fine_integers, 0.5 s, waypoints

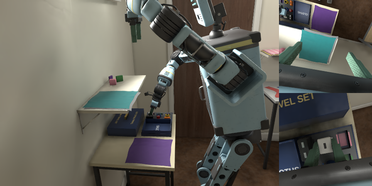R 435 -306 51, 37 0 -93, -1 -100 0, 29. L 417 116 656, 0 0 -100, 0 100 0, 110. Base. Camera 230 1091 751, 18 -92 -35, -98 -17 -8
43494,-30569,5064,-30826,206,-5962,2928,41684,11565,65622,-18,31406,-9,11000,0,0,0

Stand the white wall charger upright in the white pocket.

43508,-30571,4530,-30812,219,-5994,3528,41642,11549,65654,-18,31405,-10,11000,-4,-2,0
